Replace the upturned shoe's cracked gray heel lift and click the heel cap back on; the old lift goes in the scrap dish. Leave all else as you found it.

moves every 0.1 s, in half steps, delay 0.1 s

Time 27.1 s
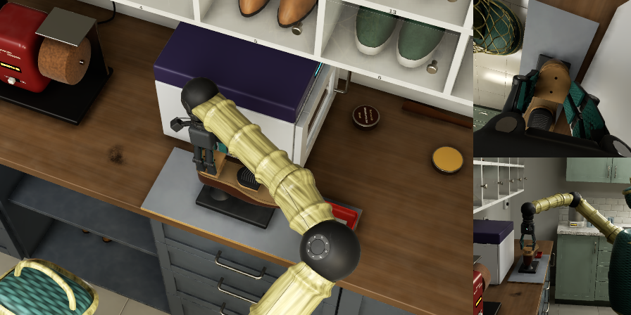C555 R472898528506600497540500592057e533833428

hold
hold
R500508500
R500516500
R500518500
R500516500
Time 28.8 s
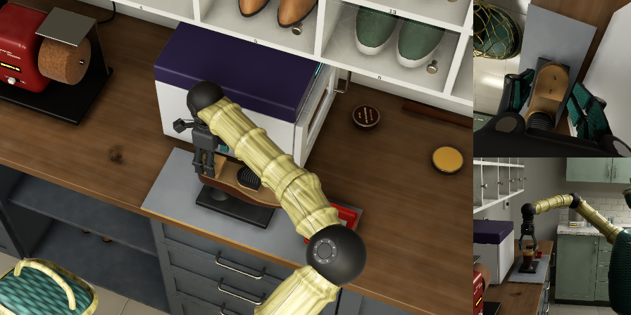C555 R472897528496600502540500592072e538836425

R513464495514500533500
R528478488514500533500
R540490481514500533500
R545498479514500533500
R546498480514500533500
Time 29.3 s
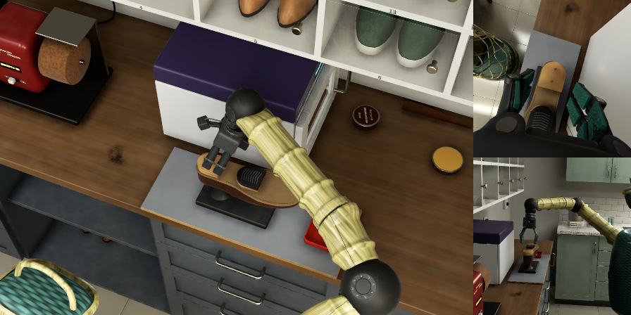C555 R480891524466593515540500592072e556849410

R546498480514500533500
R546502480514500533500
R543508479513500529500
R539514484508500523500
R531520487
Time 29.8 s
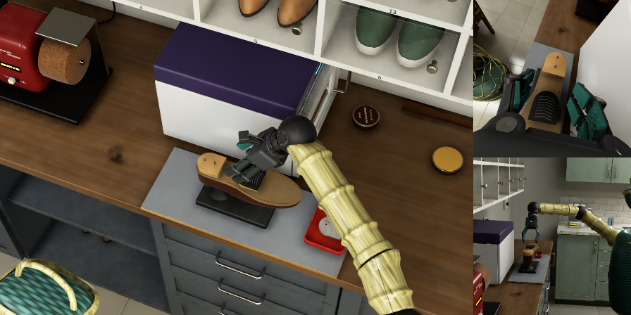C555 R492893519443578525540500592072e569866394

R520520491
R507510495
hold
R498500501
hold
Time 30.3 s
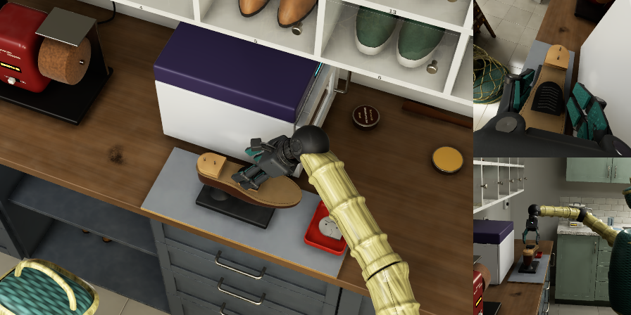C555 R495895518442577525540500592072e571868392

hold
R498512501500498500500
R498522501
R498526501
R498522501
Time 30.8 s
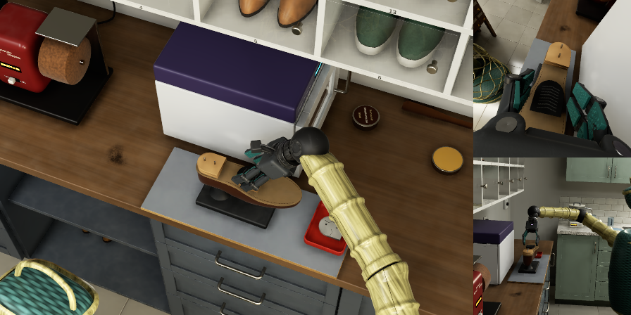C555 R494899518441577525539500592072e571870392

R498512501
R498504501
hold
R500500500500500500478
hold
hold
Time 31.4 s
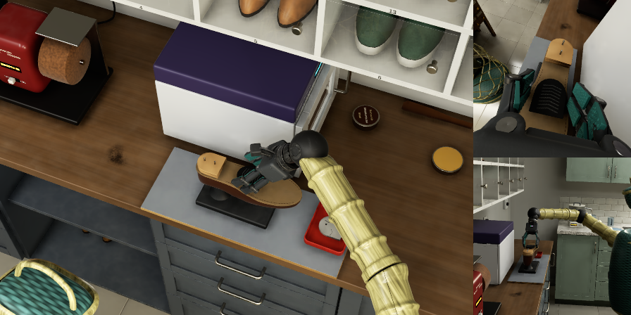C555 R494901518441577525539500592071e572871393

hold
R497498499
hold
R498498501500500500490
hold
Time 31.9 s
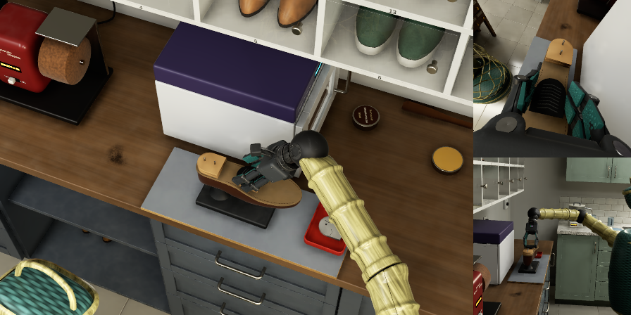C555 R494901518441577525539500592057e572870393

hold
hold
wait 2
R498484501
R494466502
R475456508
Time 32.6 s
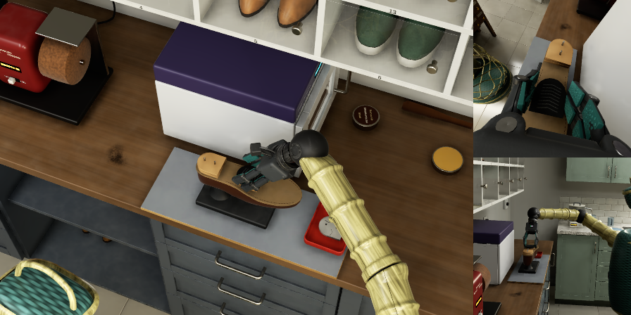C555 R494899518441577525539500592057e571869393

R453458518
R439474526
R436492527
R448502522
R467504514
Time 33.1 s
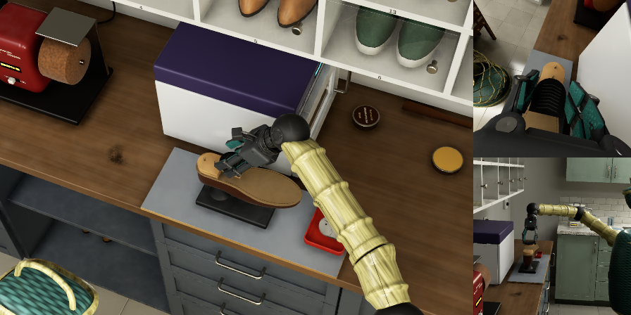C555 R481892524442577524539501592057e566863403

R483502505
hold
hold
hold
R474500511
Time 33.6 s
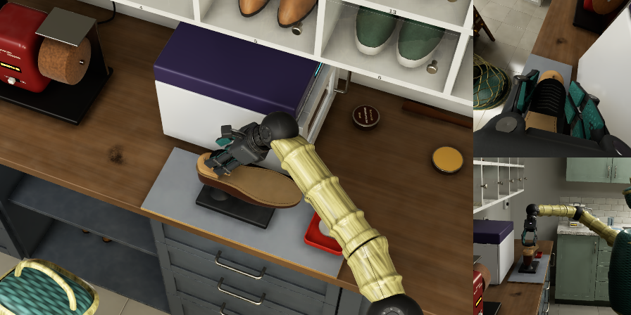C555 R478893525441577525539500592057e565863404

R451500523
R455504521
R476504510502502499500
R494504501
R500506500
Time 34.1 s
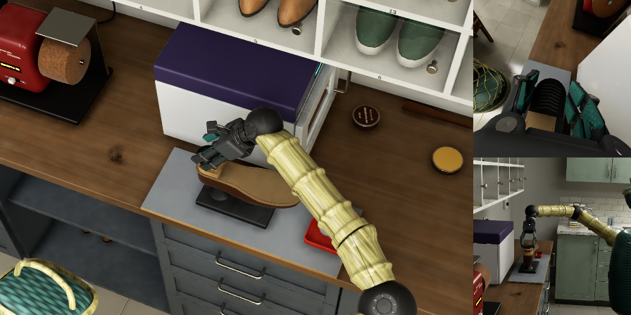C555 R470893528442577525540500592057e562861410

R498508501
R498508501
hold
R500502500
hold
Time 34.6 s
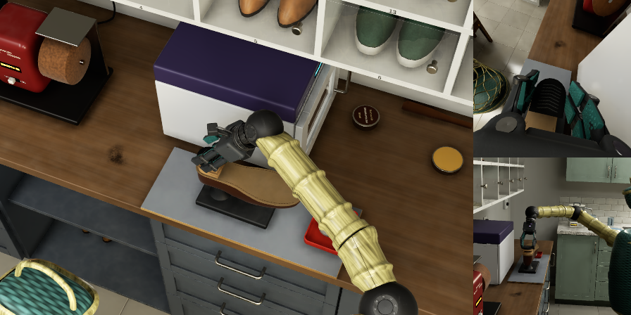C555 R470895528442577526540500592057e562862410

hold
R500508500
R498516501
R498518501
R500516500
R500516500
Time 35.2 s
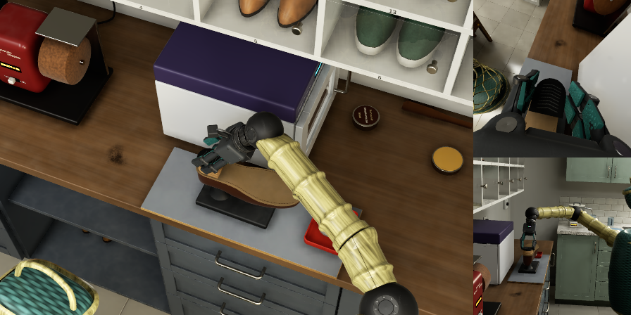C555 R470897528442577526540499592057e563863410

hold
R498506501
R498498501
R498494501
R498490501
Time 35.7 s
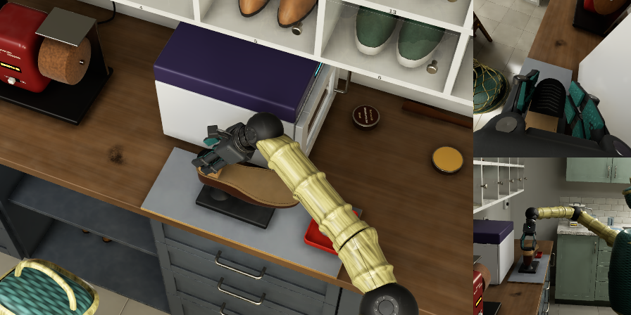C555 R470897528442577526540500592057e563863410

hold
hold
R500492500
R500496500500500500523
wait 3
R498498501
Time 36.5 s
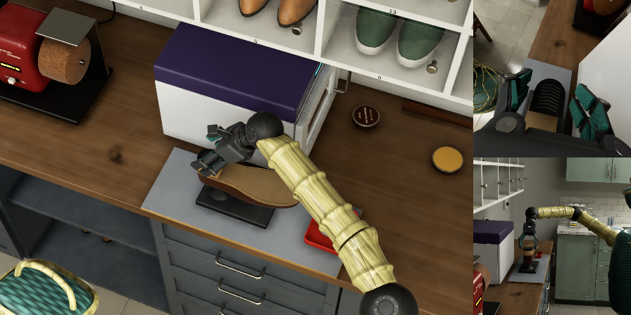C555 R470896528442577526540500592080e563863410

R500482500
R503462497
R521448489
R542444482
R561456474
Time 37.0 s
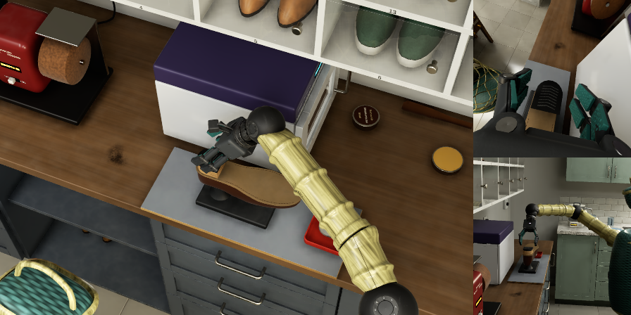C555 R472889527442577526540500592080e562860408

R566470472
R553482477
R535488485
R515494494
R504498498
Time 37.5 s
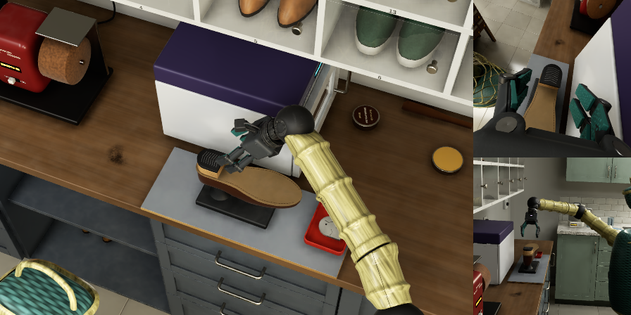C555 R487881521442577526540500592080e567861398

hold
hold
hold
hold
hold
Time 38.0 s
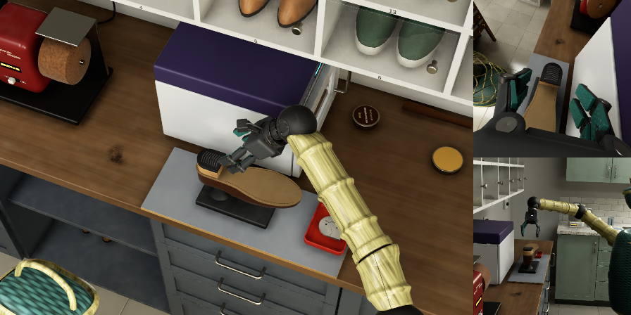C555 R487881521442577526540500592080e567861398

hold
hold
hold
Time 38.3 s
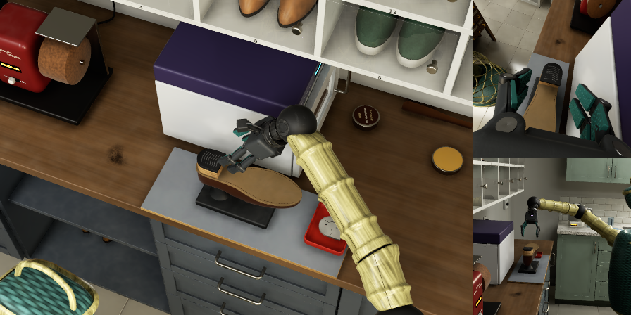C555 R487881521442577526540500592080e567861398

hold
hold
hold
hold
hold
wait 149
done
